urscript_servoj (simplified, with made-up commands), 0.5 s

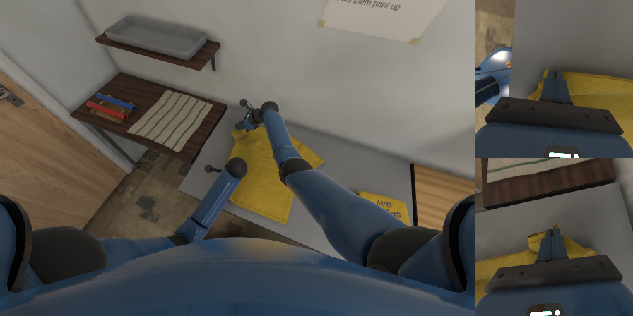R joints -8 39 49 35 -68 114, 702 -5 92, 25 58 -77, 92 -40 0, 4. L joints -35 3 101 -20 -107 -82, 412 70 42, 12 31 -94, 93 -37 0, 4. Torso joints 672. Base. Head 0 60. Camera 97 0 821, 50 0 -87, 0 -100 0
right: servoj([-0.1437, 0.6768, 0.8509, 0.6155, -1.1946, 1.9936])
right: rq_move(244)
left: servoj([-0.6122, 0.0488, 1.7556, -0.3425, -1.8698, -1.4325])
left: rq_move(243)
set_torso([0.672])
set_base([0.000, 0.000, 0.0000])
set_head([-0.0003, 1.0470])

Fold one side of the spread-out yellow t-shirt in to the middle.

right: servoj([-0.1603, 0.7365, 0.7119, 0.6182, -1.1439, 1.9421])
right: rq_move(255)
left: servoj([-0.5858, 0.0431, 1.7525, -0.3215, -1.8527, -1.4496])
left: rq_move(240)
set_base([0.000, 0.000, 0.0001])
